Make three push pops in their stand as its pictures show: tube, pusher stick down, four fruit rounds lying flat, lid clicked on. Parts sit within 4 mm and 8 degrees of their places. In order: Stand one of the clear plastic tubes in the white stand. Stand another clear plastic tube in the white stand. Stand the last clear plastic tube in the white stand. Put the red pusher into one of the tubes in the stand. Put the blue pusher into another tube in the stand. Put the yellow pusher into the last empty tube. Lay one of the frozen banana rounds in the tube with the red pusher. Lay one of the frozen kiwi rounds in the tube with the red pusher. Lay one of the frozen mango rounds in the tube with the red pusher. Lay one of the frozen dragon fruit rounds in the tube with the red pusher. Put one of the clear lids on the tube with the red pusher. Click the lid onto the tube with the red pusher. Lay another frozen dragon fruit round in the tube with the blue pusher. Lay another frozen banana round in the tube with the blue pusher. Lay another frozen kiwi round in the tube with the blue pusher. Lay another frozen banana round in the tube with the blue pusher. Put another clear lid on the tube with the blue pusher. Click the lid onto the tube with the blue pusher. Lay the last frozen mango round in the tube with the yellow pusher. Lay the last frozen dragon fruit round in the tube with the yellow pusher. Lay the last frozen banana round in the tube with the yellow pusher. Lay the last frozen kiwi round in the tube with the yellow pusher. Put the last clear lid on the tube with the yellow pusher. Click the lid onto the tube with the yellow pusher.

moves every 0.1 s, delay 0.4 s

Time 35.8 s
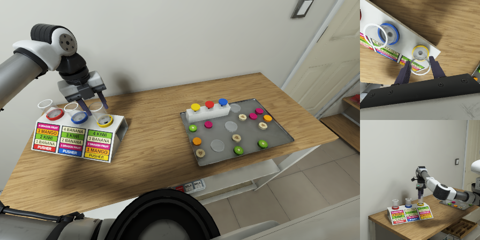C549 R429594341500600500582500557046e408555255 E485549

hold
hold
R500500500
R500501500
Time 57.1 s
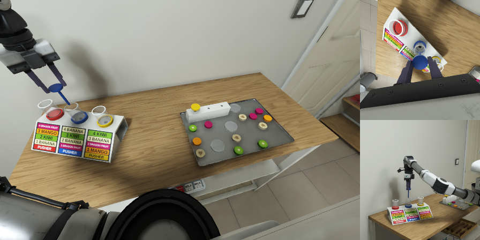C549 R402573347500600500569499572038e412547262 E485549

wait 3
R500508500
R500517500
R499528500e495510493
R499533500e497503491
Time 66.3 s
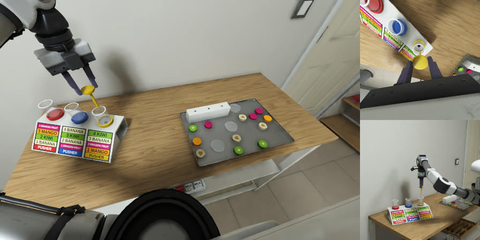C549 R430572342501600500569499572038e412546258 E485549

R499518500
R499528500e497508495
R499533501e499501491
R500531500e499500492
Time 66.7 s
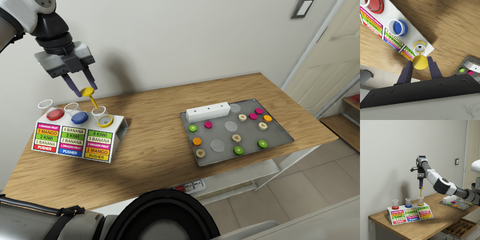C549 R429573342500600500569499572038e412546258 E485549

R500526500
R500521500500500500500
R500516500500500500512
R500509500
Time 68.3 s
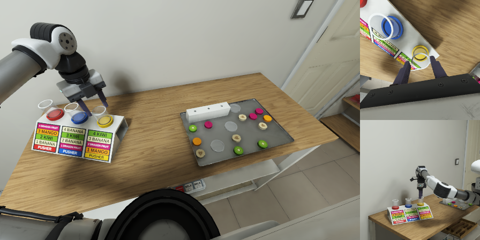C549 R429593342500600500569500572050e409552254 E485549

R554501496
R554505497
R554507497e507490517
R554508497e509488520
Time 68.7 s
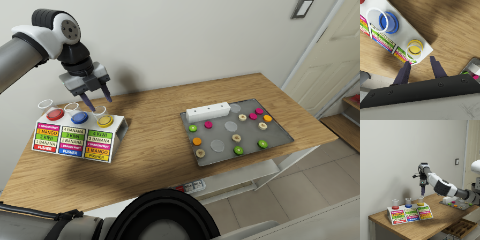C549 R435587341500600500569499573050e411548256 E485549

R554509496e506500527
R554510496e505509534
R553511497
R553512497
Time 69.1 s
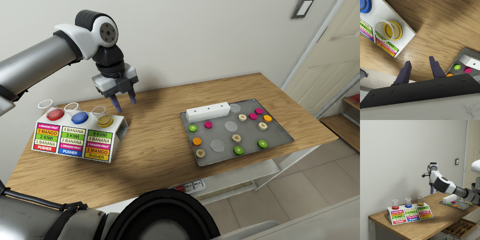C549 R460588339500600500569500573046e413544262 E485549

R554512496e514506541
R554513496e516510544
R553514497e521505543
R552514497e525510545
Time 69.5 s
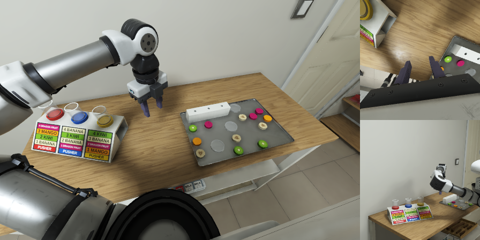C549 R480591337500600500569500573046e417544274 E485549

R553514497e528510545
R552516497e533504541
R552516497
R552517497e539508539
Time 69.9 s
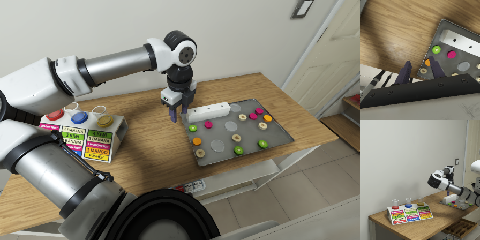C549 R505597334500600500569500573046e425545291 E485549

R552518497e540518540
R551520497e541515535
R549521497e543509529
R546523497
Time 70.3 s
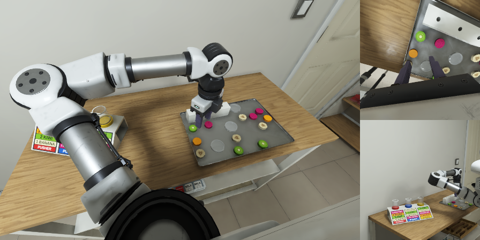C549 R526604332499600500569501573046e439547309 E485549

R541525497
R529523498
R516518499
R506510500
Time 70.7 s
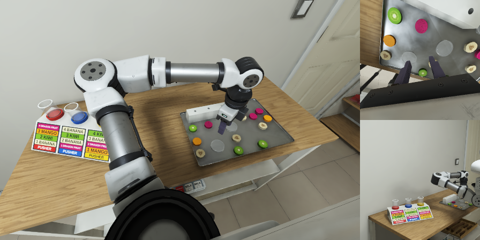C549 R548612330499600500569501573046e457552324 E485549

hold
hold
hold
R500504500500500499497
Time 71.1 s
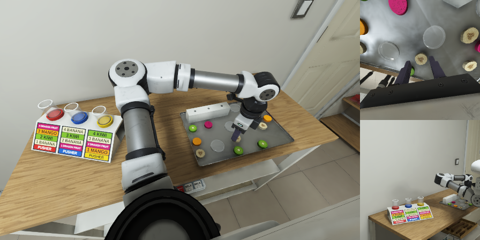C549 R560621329499600500569501572046e470556330 E485549

R500509500
R500511500
R500510500
R500506500
R500502500500500500497
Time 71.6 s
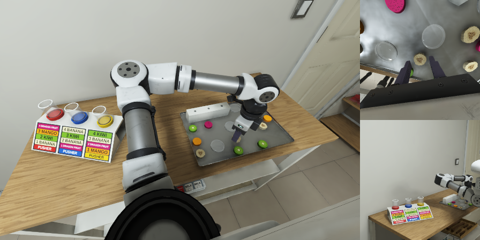C549 R561623329500600500569500572046e470556330 E485549

hold
R500500500500500500497
hold
R500500500500500500497
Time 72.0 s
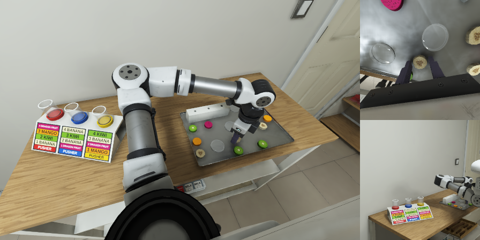C549 R561627329500600500569500573043e470558330 E485549

hold
R500500500500500500497
hold
R499498500500500500497
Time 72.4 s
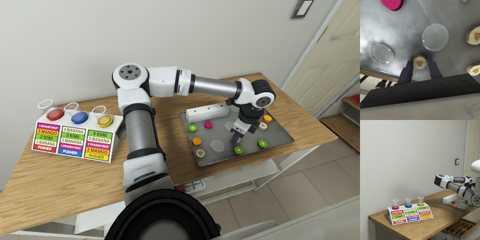C549 R561627329500600500569500573037e470558330 E485549

R495491500
R488482501
R475476502
R462473504
R453474504
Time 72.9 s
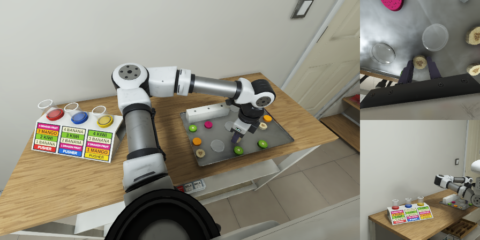C549 R560626329500600500569500573035e470558330 E485549

R449476504500500501500
R448479505
R447481505
R446483505
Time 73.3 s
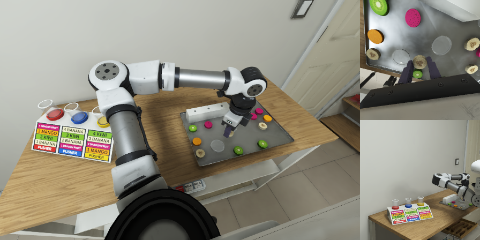C549 R549616331501600500569499573035e460554326 E485549

R446483505
R446484505
R446485505
R446486505
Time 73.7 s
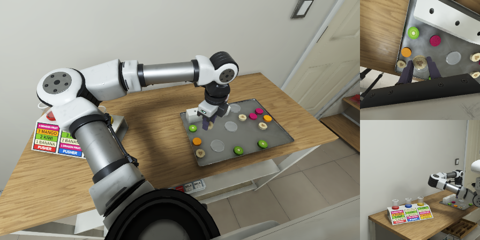C549 R527607333500600500569500573035e440552313 E485549

R445486505
R445487505e480497460
R445487506e484490459
R445487505e487493463
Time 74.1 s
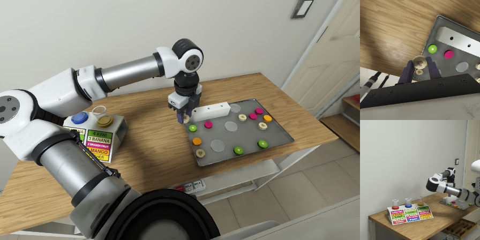C549 R507601336501600500569499573035e425554297 E485549

R445488505e489499468
R445490505e493490466
R445490505e496488470
R445489505
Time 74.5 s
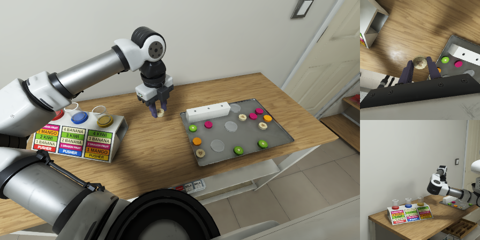C549 R484595339501600500569499573035e415554281 E485549

R445490506
R444491506
R444491505e502488485
R445491505e503485488
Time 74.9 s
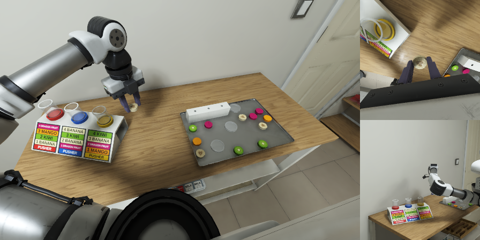C549 R461591341501600500569499573035e412551267 E485549

R445491505e502492494
R444494506
R444495506
R444496505
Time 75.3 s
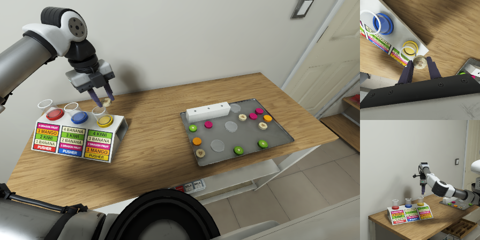C549 R435586345501600500569499573035e410551260 E485549

R444497505
R444499506
R445501506
R447505506
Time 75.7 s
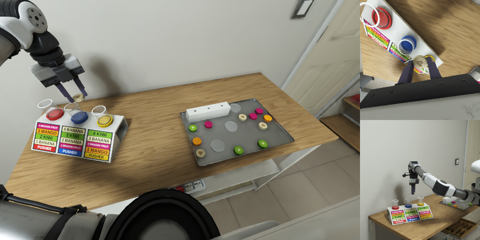C549 R411583348501600500569499573035e411549259 E485549

R452510506
R466514505
R481515503
R492510502
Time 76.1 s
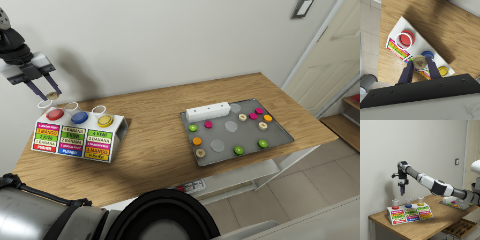C549 R391583350501600500569499573035e411551265 E485549

R498504501
hold
hold
hold
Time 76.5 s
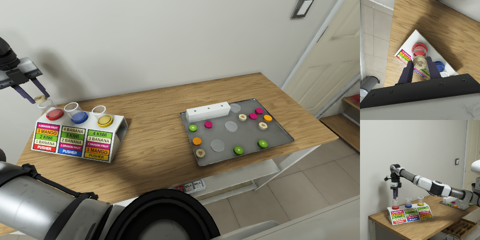C549 R376588352501600500569499573035e413553272 E485549

hold
R500504501
R500508501
R500511500
R500509500500500500511
R500505500
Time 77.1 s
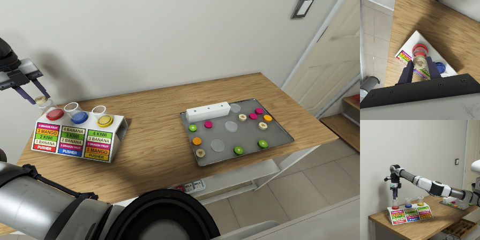C549 R375589352500600500569500573035e412554272 E485549

hold
hold
hold
hold
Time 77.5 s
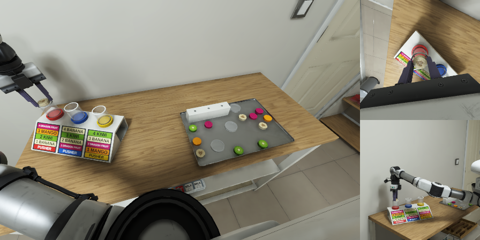C549 R375593352500600500569500573035e412556272 E485549

hold
hold
hold
R501491500
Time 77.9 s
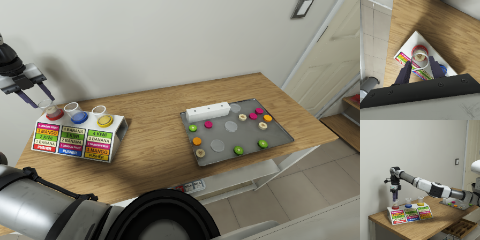C549 R375593353500600500569500573046e412556272 E485549

R505481499500499500500
R521479499500494500500
R538484499499489500500
R548491499499485500500
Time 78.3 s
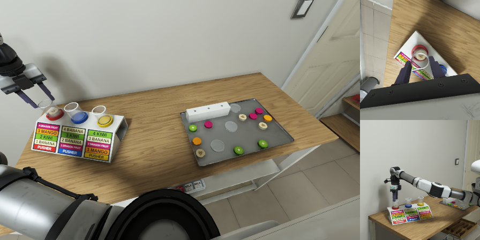C549 R375593353500600500569500573046e412556272 E485549

R552497498500482500500
R553501498500481500500
R553502498500481499500
R554503499500481499500
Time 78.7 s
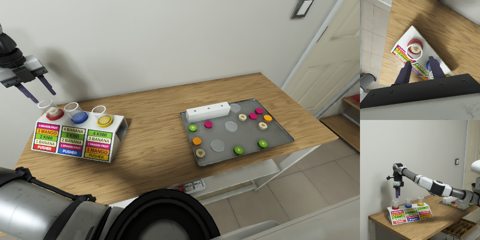C549 R381587352500600500565500576046e412552269 E485549

R554505498500481499500
R554506498500481499500
R553507498500481499500
R553507499500481499500
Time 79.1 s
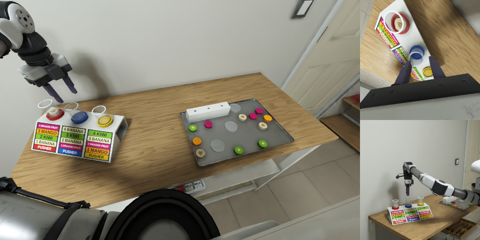C549 R405585351499600500541500591046e411550263 E485549

R553507499500482500500e505488505
R552508499501482500500e507486507
R552509498500481499500e504496512
R552510498500481499500e502506518
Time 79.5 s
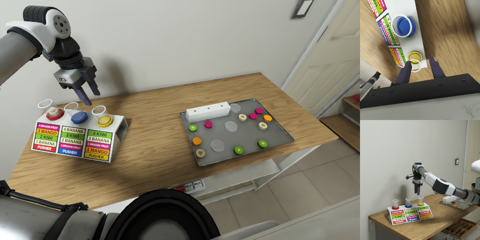C549 R427587349500600500514500599046e412547261 E485549

R552510499500481499500e504501520
R552510499500481499500e505502523
R552510498500481499500e506505526
R552512499501482499500e508505528
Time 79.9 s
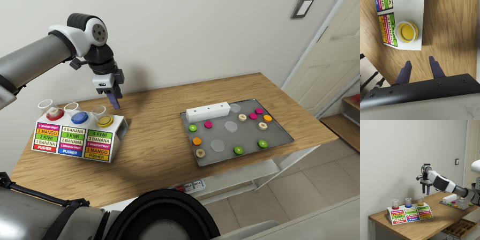C549 R449591348499600500487500599046e414543265 E485549

R551512499501481500500e509508532
R551513498500481500500e512505534
R551515498500481499500e515508536
R550516499500481499500e517509537
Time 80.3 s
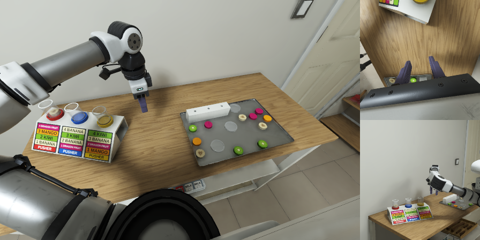C549 R471595346500600500461500592046e416545274 E485549

R550517499500481499500e521505536
R547518499500482500500e523498532
R542520498501484500500
R530520499501489499500
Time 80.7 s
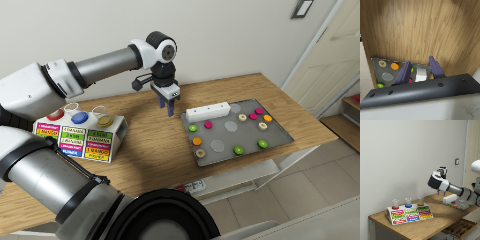C549 R493601345500600500438500578046e422547288 E485549

R517517500
R507510500
R502504500500500500500
hold
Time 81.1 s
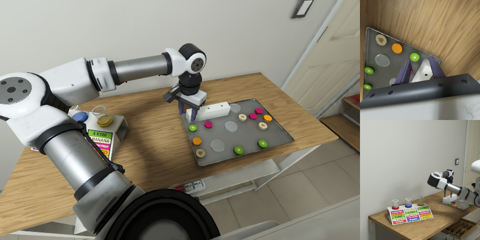C549 R512608344499600500420500560046e431547302 E485549

hold
R500507500
R501515500500500500497
R501523500
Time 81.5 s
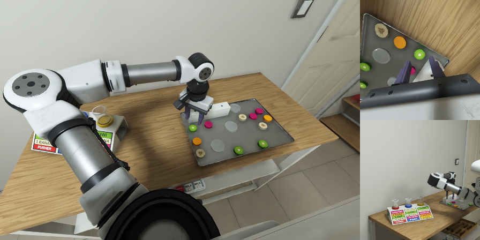C549 R517613343500600500417500556046e434548305 E485549

R500526500
R500523500500500500497
R500516500500500500497
R500508500
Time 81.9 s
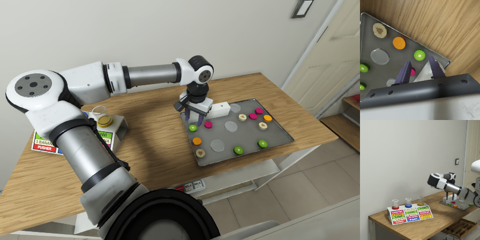C549 R517616343500600500417500556046e434549306 E485549

R500503500500500500497
R500500500
R500500500500500500497
hold
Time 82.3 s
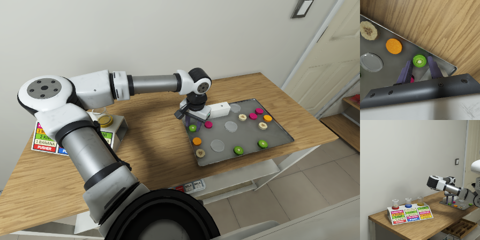C549 R517625343500600500417500556040e434553308 E485549

R500500500500500500497
hold
hold
R500500500500500500497
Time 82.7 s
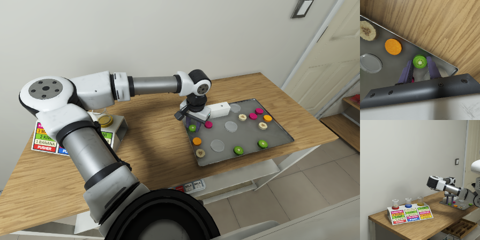C549 R517626343500600500417500556035e434554308 E485549

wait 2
R499490500
R497479500
R487468501
R475464501
R463465501
R456469501
R452474501
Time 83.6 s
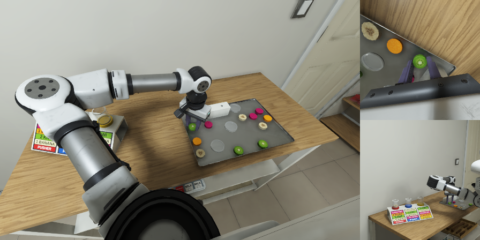C549 R516622343500600500417500556034e434552307 E485549

R450477501
R449480501
R448482502
R448484502
